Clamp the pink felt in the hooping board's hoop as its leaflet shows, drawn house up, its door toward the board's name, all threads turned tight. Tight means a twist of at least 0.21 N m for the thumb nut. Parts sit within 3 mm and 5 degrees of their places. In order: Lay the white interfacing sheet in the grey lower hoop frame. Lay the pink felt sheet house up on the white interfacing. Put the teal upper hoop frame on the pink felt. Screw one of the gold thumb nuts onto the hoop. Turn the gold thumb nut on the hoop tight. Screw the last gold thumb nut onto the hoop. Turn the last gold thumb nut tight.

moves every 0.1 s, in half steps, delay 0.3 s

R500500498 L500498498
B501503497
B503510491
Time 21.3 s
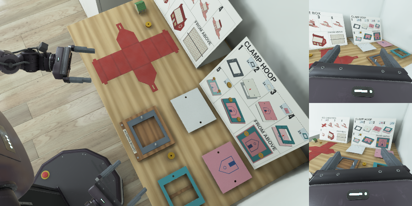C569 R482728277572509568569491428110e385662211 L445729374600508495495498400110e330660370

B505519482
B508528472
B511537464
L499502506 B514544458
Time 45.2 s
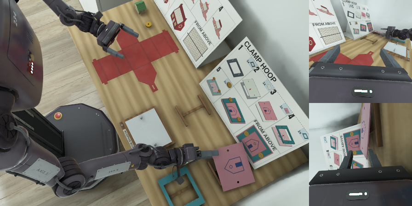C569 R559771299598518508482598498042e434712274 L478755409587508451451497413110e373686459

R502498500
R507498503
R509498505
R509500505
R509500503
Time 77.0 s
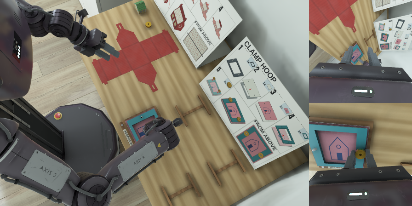C569 R502775311500600500539500408027e457674260 L464723379565576491575435488039e353679430

R498500500500610500500
R498500500500610500500
R498500500500610500500
R498500500500610500500
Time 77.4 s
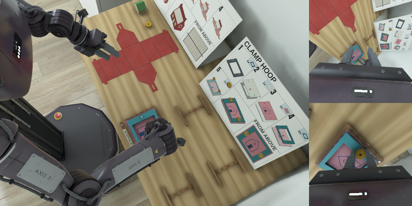C569 R502775311500600500457500410027e450680262 L464723379565576491575435488039e353679430

R498500500500610500500
R498500500500610500500
R498500500500610500500e462530529
R498500502500610500500
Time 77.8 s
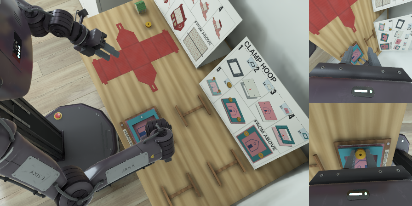C569 R502775311500600500404500473027e444685264 L464723379565576491575435488039e353679430

R498500502500610500500
R498500500500610500500
R498500500500610500500
R498500500500610500500
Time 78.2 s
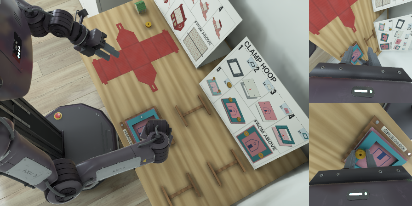C569 R502775311500600500416500554027e435691271 L464723379565576491575435488039e353679430

R498500502500608500500
R498500502500608500500
R498502502500610500500
R498502500500610500500
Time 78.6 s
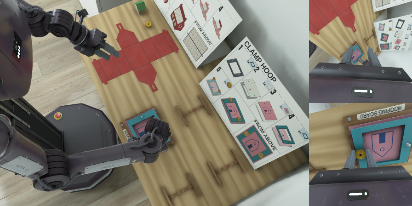C569 R502775311500600500485500599027e426695278 L464723379565576491575435488039e353679430

R498502500500610500500
R498502500500610500500
R498502502500610500500
R498502502500610500500
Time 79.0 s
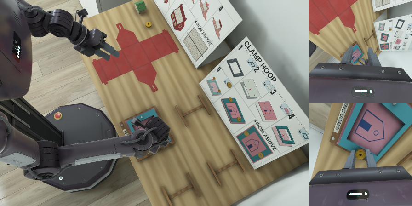C569 R502775311500600500564500577027e419697285 L464723379565576491575435488039e353679430

R498502502500610500500
R498502500500608500500
R498502500500608500500
R498502500500610500500e504496526
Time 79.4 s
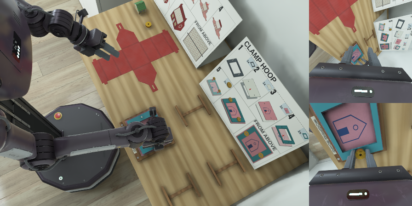C569 R502775311500600500600500502027e416698291 L464723379565576491575435488039e353679430

R498502500500602500510
R498502500500564500500
hold
hold
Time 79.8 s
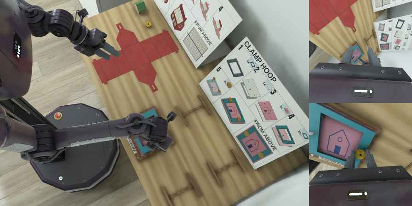C569 R502775311500600500570500428027e416697297 L464723379565576491575435488039e353679430

hold
hold
R500496502500492500500
R500496502500452500500
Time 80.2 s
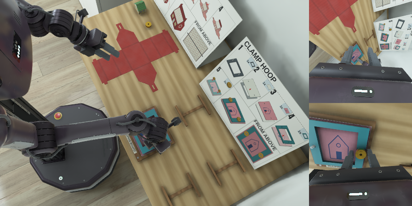C569 R501776311500600500563500422037e417697298 L464723379565576491575435488039e353679430

R502498500500408498500
R500500498502390500500
R498498498502386500500
R498498498500386500500
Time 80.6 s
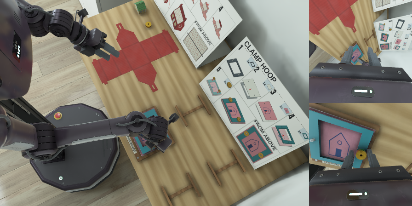C569 R502775311500600499586500450037e416697295 L464723379565576490575435488039e353679430

R498498498500388500500
R500498498502388500500e515498471
R500498500502388500500
R498498500500388500500
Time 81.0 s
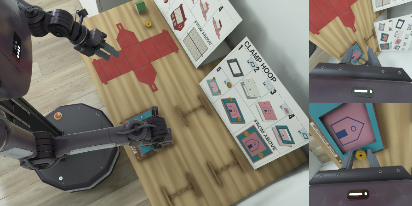C569 R502775311500600499594500534037e417697289 L464723379565576491575435488039e353679430

R498498500500388500500
R500498498500388502500
R498500498500388502500
R498498500502388500500
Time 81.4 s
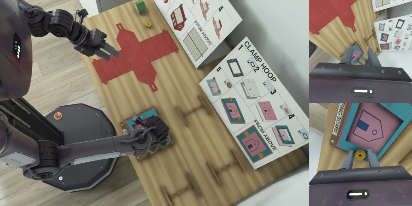C569 R502775311501600500534500594037e421697282 L464723379565576491575435488039e353679430

R498498500502388500500e547484464
R498498500500388500500
R500498498500390500500
R500498500500388502500
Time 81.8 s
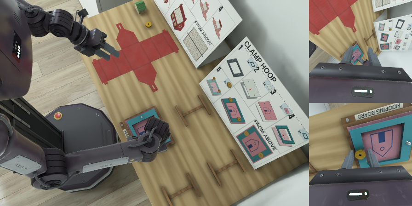C569 R502775311501600500449500586037e429694275 L464723379565576491575435488039e353679430

R498498500500388502500
R498498500500388500500
R498498498500388500500
R498498498500388500500
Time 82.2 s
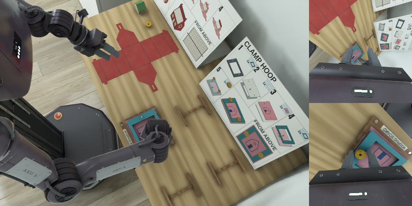C569 R502775311500600500404500528037e437690269 L464723379565576491575435488039e353679430

R498498500500386500500
R498498500500386500500
R498498500500388500500
R498498500502388500500
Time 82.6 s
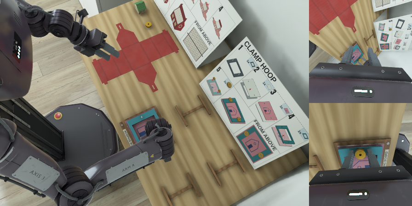C569 R502775311500600500423500436037e447682263 L464723379565576491575435488039e353679430

R498496500502388500500
R500496500500388500500
R500498502500386500500
R498498500500386500500e522480500
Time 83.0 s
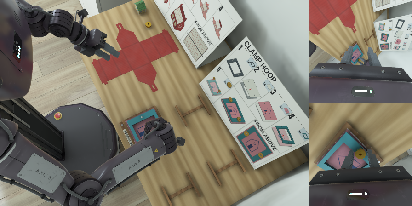C569 R502775311500600500500500400037e454676260 L464723379565576491575435488039e353679430

R498498500500396500463
R498498500500436500500
R498498500500478500500
hold
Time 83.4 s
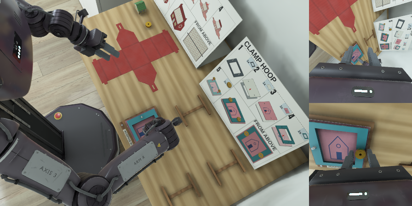C569 R502775311500600500568500427037e458672260 L464723379565576491575435488039e353679430

R498498500
hold
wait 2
R498498500500548500500
R498498500500594500500
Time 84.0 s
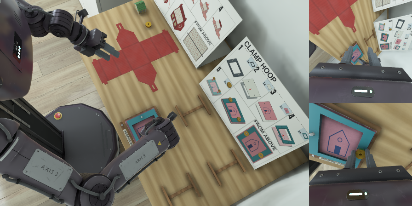C569 R502775311500600500581500441025e459671259 L464723379565576491575435488039e353679430

R498498500500608500500
R498498500500610500500
R498498500500610500500
R498498500500610500500
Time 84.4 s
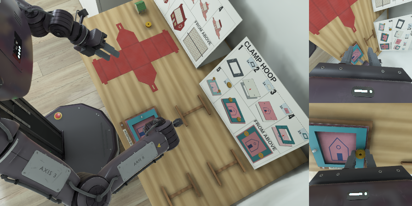C569 R502775311500600500537500407025e456674260 L464723379565576491575435488039e353679430

R498498500500610500500
R498498500500610500500e468528514
R498498500500610500500
R498498500500610500500
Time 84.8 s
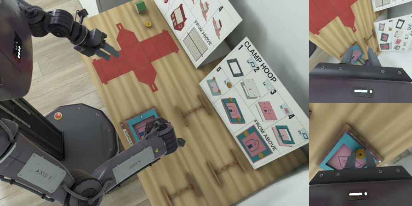C569 R502775311500600500455500411025e451679261 L464723379565576491575435488039e353679430

R498498500500610500500
R498498500500610500500
R498498500500610500500
R498498500500610500500
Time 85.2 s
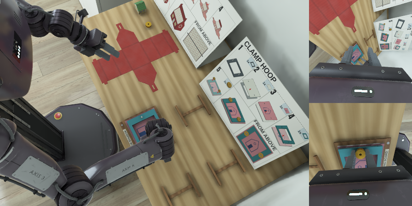C569 R502775311500600500403500475025e444685265 L464723379565576491575435488039e353679430

R498498500500610500500
R498498500500610500500
R498498500500608500500e456524540
R498498500500608500500
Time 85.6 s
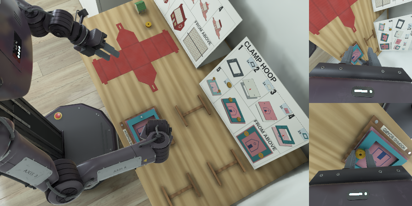C569 R502775311500600500417500556025e436691270 L464723379565576491575435488039e353679430

R498498500500610500500
R498498500500610500500
R498498500500608500500
R498498500500610500500
